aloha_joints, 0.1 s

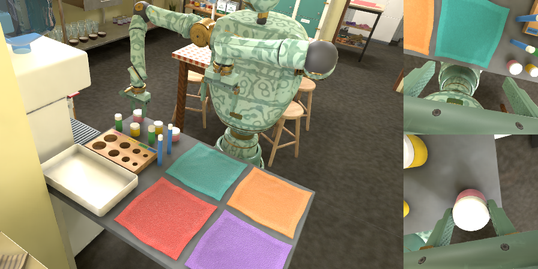R joints 4 98 -43 123 80 -54 55, 272 -446 40, 1 0 -100, -1 -100 0, 53. L joints 122 11 -98 113 -98 94 -109, 348 -14 296, 0 0 -100, 0 -100 0, 110. Torso joints 296. Base. Camera 1211 352 816, -73 -35 -58, -50 86 11
[2.127, 0.188, -1.708, 1.976, -1.717, 1.637, -1.907, 1.00, 0.069, 1.707, -0.750, 2.147, 1.404, -0.937, 0.952, 0.48, 0.296, 0.000, 0.000, 0.000]

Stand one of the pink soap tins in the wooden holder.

[2.127, 0.189, -1.708, 1.977, -1.717, 1.636, -1.907, 1.00, 0.076, 1.740, -0.747, 2.168, 1.425, -0.931, 0.951, 0.45, 0.296, 0.000, 0.000, 0.000]
